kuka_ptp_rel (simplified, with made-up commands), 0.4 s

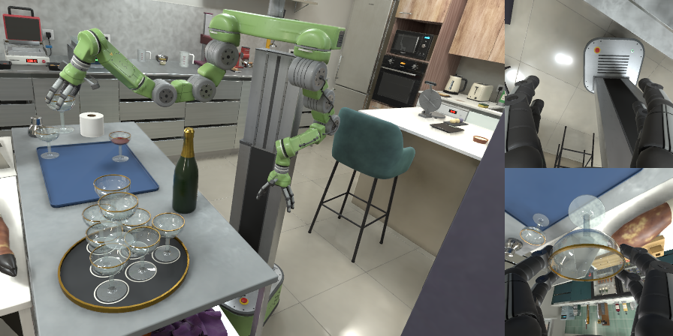R joints 26 31 41 60 116 133 64, 606 -528 348, 28 -42 -86, 83 55 0, 81, tips 19 -51 147, 18 46 147, -18 46 147, -18 -50 147. L joints -11 -50 -7 141 148 103 -110, 133 186 5, 0 0 -100, 0 -100 0, 126, tips 18 74 147, 18 -74 147, -18 -74 147, -18 74 147. Torso joints 827. Base. Camera 1354 654 744, -82 -40 -42, -49 86 14

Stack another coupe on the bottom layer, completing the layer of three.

R: PTP_REL {A1 -10.29, A2 -1.99, A3 6.47, A4 -3.25, A5 -6.48, A6 4.47, A7 1.46}
R: GRIP(66.6)
L: PTP_REL {A1 -0.02, A2 0.11, A3 -0.33, A4 0.19, A5 0.03, A6 -0.07, A7 0.05}
